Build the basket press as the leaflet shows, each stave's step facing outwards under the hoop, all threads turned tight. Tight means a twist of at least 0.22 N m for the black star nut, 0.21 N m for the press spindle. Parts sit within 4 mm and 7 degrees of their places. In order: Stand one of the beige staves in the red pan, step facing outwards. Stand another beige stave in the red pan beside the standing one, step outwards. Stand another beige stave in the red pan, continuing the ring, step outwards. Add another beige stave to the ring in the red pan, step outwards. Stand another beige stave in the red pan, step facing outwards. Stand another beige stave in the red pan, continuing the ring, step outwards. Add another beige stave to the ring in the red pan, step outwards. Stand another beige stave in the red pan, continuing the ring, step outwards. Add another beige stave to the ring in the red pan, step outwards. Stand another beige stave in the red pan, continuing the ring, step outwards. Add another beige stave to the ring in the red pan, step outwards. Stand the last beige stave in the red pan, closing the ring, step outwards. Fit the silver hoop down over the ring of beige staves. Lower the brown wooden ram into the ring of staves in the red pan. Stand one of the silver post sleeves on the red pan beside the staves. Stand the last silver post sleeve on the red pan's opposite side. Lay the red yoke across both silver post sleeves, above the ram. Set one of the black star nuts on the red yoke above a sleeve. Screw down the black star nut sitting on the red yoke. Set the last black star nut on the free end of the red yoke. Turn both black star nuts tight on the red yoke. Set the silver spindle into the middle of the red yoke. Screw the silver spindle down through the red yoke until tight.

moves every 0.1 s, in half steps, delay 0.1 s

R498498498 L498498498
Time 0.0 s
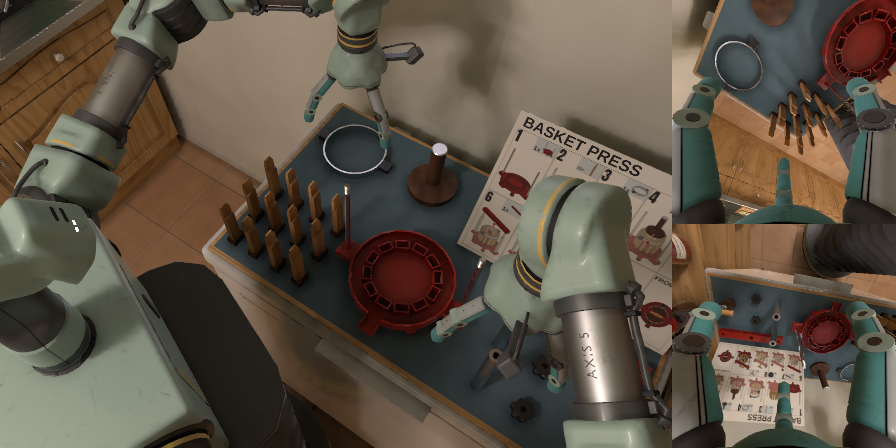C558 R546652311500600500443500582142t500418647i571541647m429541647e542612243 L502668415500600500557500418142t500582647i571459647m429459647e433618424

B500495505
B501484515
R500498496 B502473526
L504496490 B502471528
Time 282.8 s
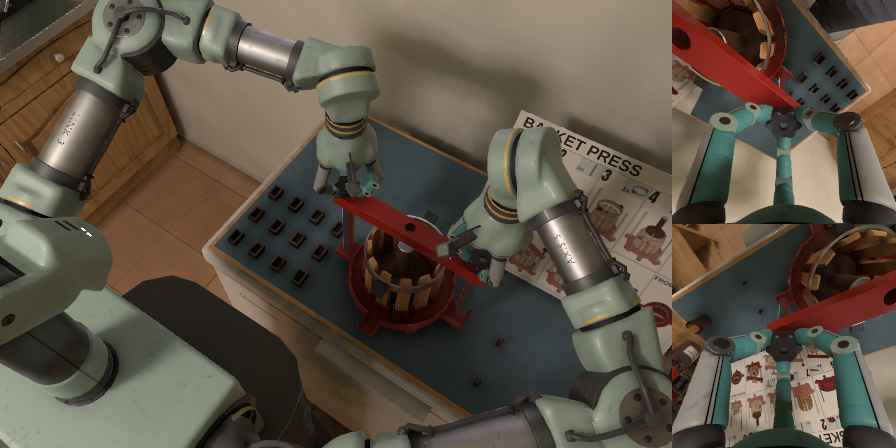C558 R549677347500600500499500600026t500479646i519510645m482510645e567637282 L498677382500600500419500442026t500521645i518489645m482489646e429610396

R498494496502534498500 L496496498500532498500
R496494496502546498500 L496496498500542498500t499482491
R496494496502552500500 L496496498500544500500t499482491m528510484
R496496498500494500500 L496498498500494500500t499481491i484519488m530509484
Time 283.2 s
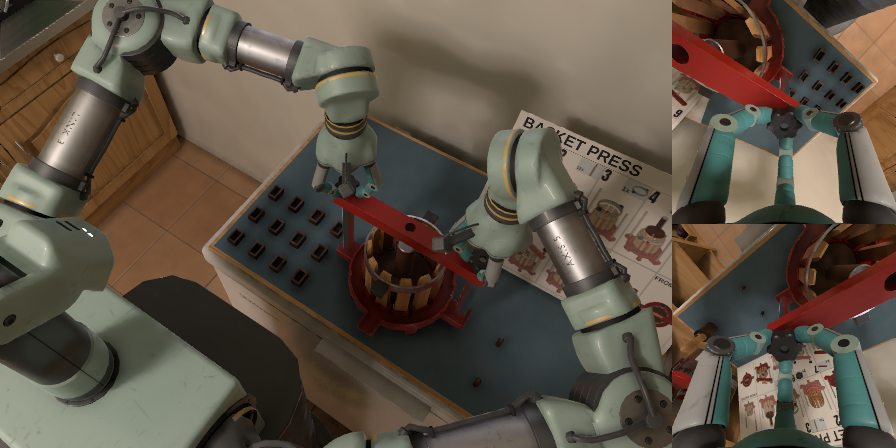C558 R549677347501600500514499599027t500479645i521508645m484512645e568638282 L498677382500600500411500454027t500521645i516487645m479492646e429610396

Rt501519490i472491486m514478488 Lt499481490i486520488m531507483
Lt499481490i486521488m532507483
Lt498481491
Lt498482491m530509484
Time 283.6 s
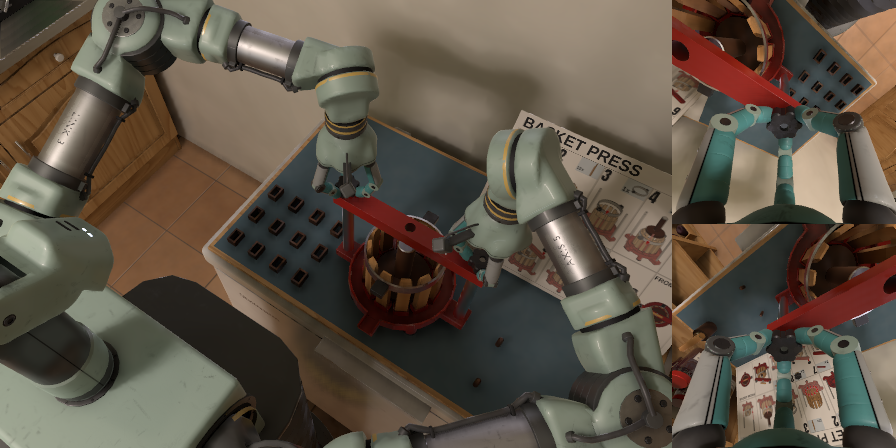C558 R549677347500600500509500600026t500479645i519510645m482510645e568638282 L498677382500600500414500448026t500521645i517488645m480490646e429610396

R498496498t501515493i481492490m515488491 L496496498t499486494i487515492m523507489
Rt500505498i493497497m505495497 Lt500495498i495505498m508502497
R498494498t500499500i501500500m499500500 L496494498t500501500i500499500m499500500
Rt500498500i502501500m498501500 Lt500502500i502499500m498499500
Rt500497500i502501500m497501500 Lt500503500i503499500m498499500
R496494500t500496500i502502500m496501500 L496494500t500504500i504499500m498498500
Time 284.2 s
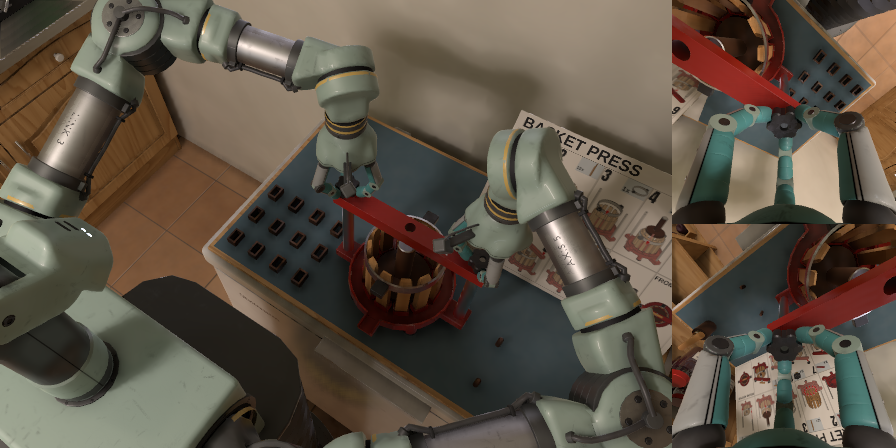C558 R549677347500600500508500600032t500476646i522511646m481512646e568638282 L498677382500600500414500449032t500523646i518486646m477489647e429610396

R496492500t500494500i504503500m493503500 L496492500t500506500i508498500m496496500
R496484500i504504500 L496486500t500505501
R498472498t500497501m496502501 L496476498i505499501
R504452494500492500500t500498501 L490452500500498500500t500502501
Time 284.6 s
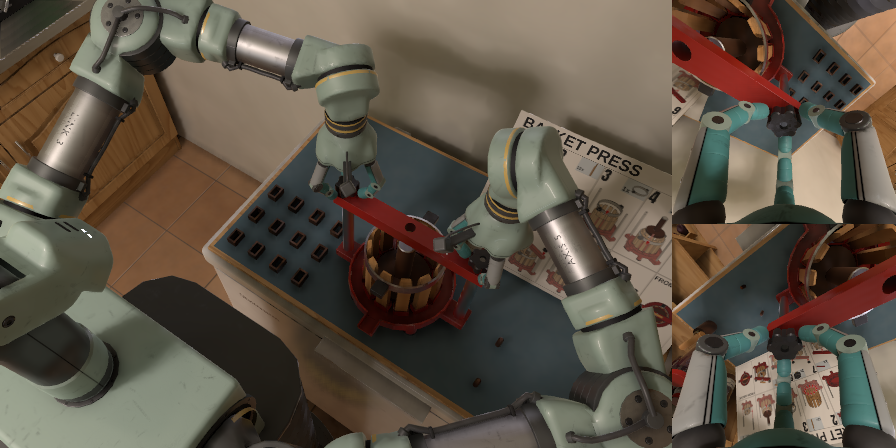C558 R549676347500600500508500600042t500471646i525514646m475515646e567637282 L498676382500600500414500449042t500529646i525485646m474486647e429609396

R514438487500480500500 L480432501500494500500t500501500m500499500
R541440468500450500500 L448424506500484500500
R566458449500420500500 L414428509500474500500
R589488431500390500500 L384446512500466500500
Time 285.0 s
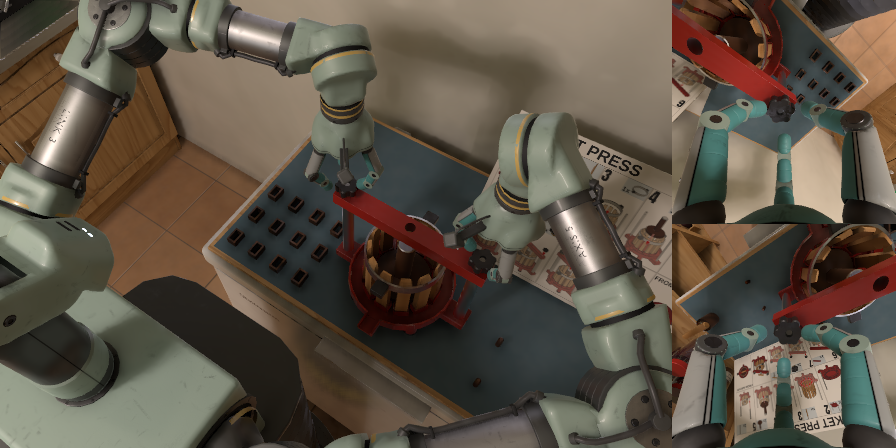C558 R552669345500600500499500600046t500469647i527516646m473515647e567631280 L496668383500600500416500446046t500531647i527484647m473485647e426604395

R599516418500370500500 L366460515500462500500
R603542410500358498500 L357474519500460500500
R599560408498352498500 L353482522500458500500
R593574408498350498500 L351484524500458500500
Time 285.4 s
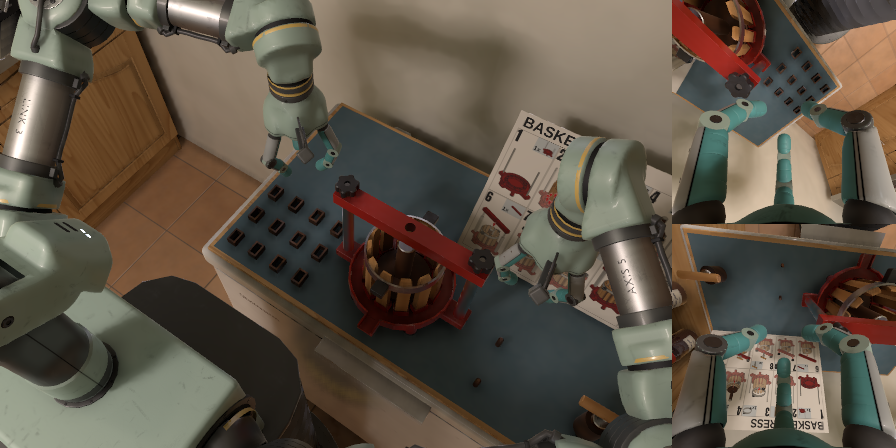C558 R566669334500600501441500581046t500469647i527516646m473515647e568629266 L477661385500600500427501432046t500531646i527484647m473485647e408600399

R587582409498350500500 L353484526500458500500
R583588409500350500500 L361482527498462502500
R581592407500350500500 L375482529498468502500
R579594409500348500500 L405490526498478502500
